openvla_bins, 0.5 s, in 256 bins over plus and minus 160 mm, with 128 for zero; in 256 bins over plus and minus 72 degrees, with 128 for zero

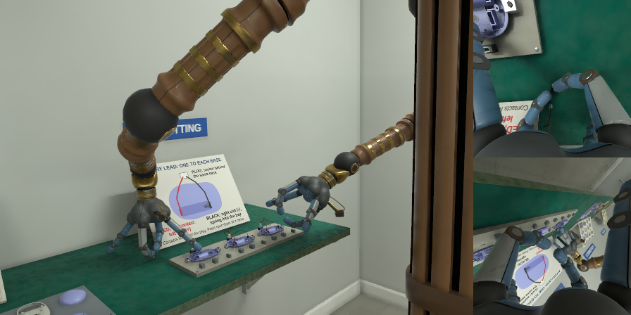R 144 192 1182, -78 60 -17, -56 -79 -26, 14, tips 0 -16 162, 142 0 161, 0 17 163, -146 0 157. L -260 302 1160, 9 99 12, -16 13 -98, 12, tips 0 16 163, 146 0 158, 0 -16 163, -146 0 158. Base. Camera 1302, -4 -99 -13

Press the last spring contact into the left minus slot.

128 128 128 128 128 128 18 128 128 128 128 128 128 128 128 128 128 128 128 128 128 128 128 128 128 0 128 123 128 128 128 128 128 132 128 128 128 128 128 128 128
